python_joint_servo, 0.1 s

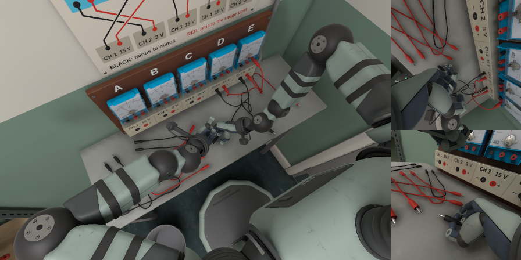R joints 94 12 18 112 -33 34 -34, 392 7 -2, -17 56 -81, 95 30 1, 2, tips 14 28 90, 16 47 91, 6 36 57, -9 34 52. L joints 94 51 63 137 19 27 89, 409 23 167, 48 -88 -6, -2 -8 100, 11, tips 14 -23 90, 15 -56 91, 5 -36 63, -9 -34 55. Torso joints 759. Base. Camera 195 201 762, 33 -18 -93, -49 -87 -1
right.servo_j([1.643, 0.208, 0.313, 1.947, -0.577, 0.586, -0.594])
right.gripper.move(0.002)
right.move_thumb(0.014, 0.028, 0.090)
right.move_index(0.016, 0.047, 0.091)
right.move_middle(0.006, 0.036, 0.057)
right.move_ring(-0.009, 0.034, 0.052)
left.servo_j([1.646, 0.898, 1.100, 2.383, 0.336, 0.470, 1.553])
left.gripper.move(0.011)
left.move_thumb(0.014, -0.023, 0.090)
left.move_index(0.015, -0.056, 0.091)
left.move_middle(0.005, -0.036, 0.063)
left.move_ring(-0.009, -0.034, 0.055)
torso.move(0.759)
base.move(0.000, 0.000, 0.000)

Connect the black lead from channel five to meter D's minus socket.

right.servo_j([1.645, 0.210, 0.312, 1.950, -0.576, 0.583, -0.592])
right.gripper.move(0.000)
right.move_thumb(0.015, 0.036, 0.087)
right.move_index(0.017, 0.039, 0.087)
right.move_middle(0.006, 0.036, 0.054)
right.move_ring(-0.009, 0.034, 0.050)
left.move_index(0.014, -0.056, 0.091)
left.move_ring(-0.009, -0.034, 0.056)
